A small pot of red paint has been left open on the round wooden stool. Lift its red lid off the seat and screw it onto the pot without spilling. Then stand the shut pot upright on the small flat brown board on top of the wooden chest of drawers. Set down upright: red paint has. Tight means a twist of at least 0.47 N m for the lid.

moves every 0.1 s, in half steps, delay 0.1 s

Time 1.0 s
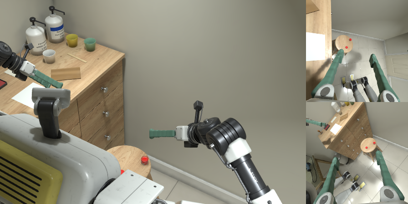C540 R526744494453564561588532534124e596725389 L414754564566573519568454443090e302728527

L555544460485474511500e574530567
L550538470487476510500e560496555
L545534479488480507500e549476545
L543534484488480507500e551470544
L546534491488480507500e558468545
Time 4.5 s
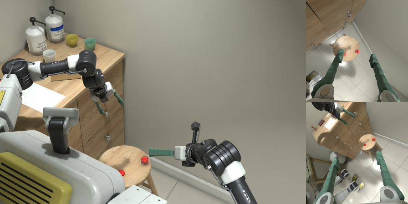C540 R527770494453565560588533534124e597756394 L466806595524591534592468524090e377736563

R498540501e505546507 L500540500e499536509
R498540501e506548508 L500540500e499536509
R500538500e505548511 L500536500e498536510
R500532500e505546511 L500532500e498532510
R499522498502500499500e506538515 L500520500e499526509
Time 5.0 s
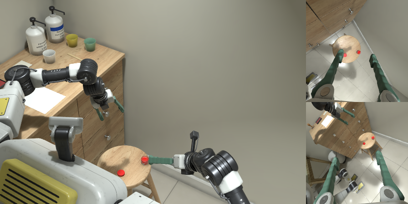C540 R526781494453564560588533534124e598768397 L466816595524591534592468524090e377746565

R499510498e505524511
hold
hold
L499502498500500500500
L500504500
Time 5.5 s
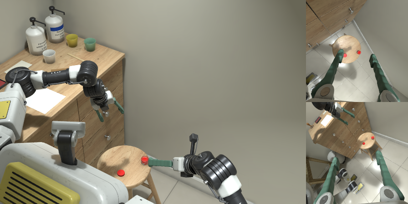C540 R526782494453564561588532534124e599771398 L465817595524591534592467524090e377748566

R501502502500500500460 L501504502500500500474
R495514509502500499460e498502501 L507520495498498501500e506494500
R489532520503502497460e499504503 L513546484494496502500e519488499
R486552530504504494460e500504504 L519570477490494506500e536486498
R483564537506506493465e498514512 L524588475486492508500e552486495
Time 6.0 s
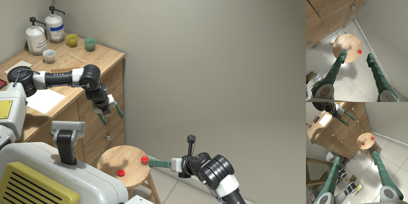C540 R524788498456564562589529534091e599772399 L468826592521593531592471527064e382746566

R480570541508508492500e493534525 L527596471483490507500e563496495
R477574544510508492500 L526598469482490508500e567522494
R477576544511508489500 L524600468480488510500e568546491
R478578546511510489500 L522602469480488510500e569558488
R478578546511510489500 L520602470482488510500e563562484
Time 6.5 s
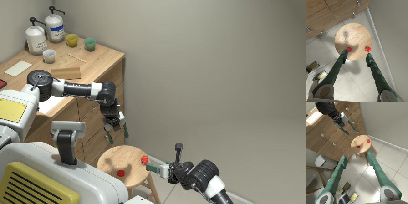C540 R518808510465562570594519529070e594785408 L475853584509598516590485541064e400753564

R478578546511510489500 L515602474482490510500e557564480
R475576545512508488500 L510604478484490509500e555564477
R475576545511508489500 L505606481483490507500e552566474
R479572543511508491500 L500600485489492505500
R478570542510508492500 L495592489494496502500
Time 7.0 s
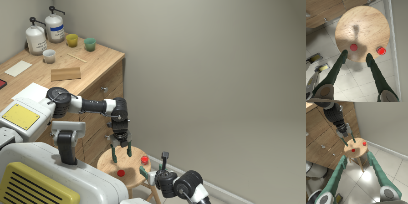C540 R512828522476558578597508524070e582808413 L477881578501600501586499550064e415771557

R481564536510508492500 L494580492
R483556533508506492500 L492568497500500500500
R487548527506506493500 L493554499
R490540524505504496500 L495544498
R494526516504504498500 L496526500
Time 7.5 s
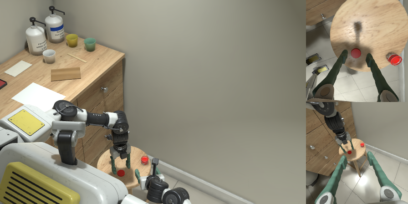C540 R508842531484555582598500519070e568825408 L475898577500600500586500551064e418782553

R498512505 L499510498
hold
hold
L500500500500500500489
L500504500
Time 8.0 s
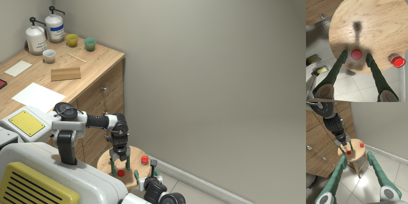C540 R508844531485554583598500518070e566827407 L475899576500600500586500551064e418783552

L502508499
L505510496
L505510496
L501510497
L500510500
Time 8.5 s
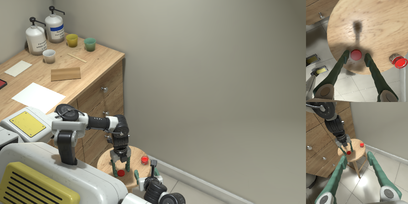C540 R508844531485554583598500518070e566827407 L476902576500600500586500551053e419784551

L500510500
L500510500
L500510500
L500500500
hold
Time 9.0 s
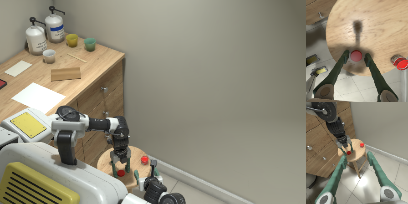C540 R508844531485554583598500518070e566827407 L476903576500600500586500551053e420785550

hold
hold
hold
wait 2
L500500500500500500460
L500500500500500500460
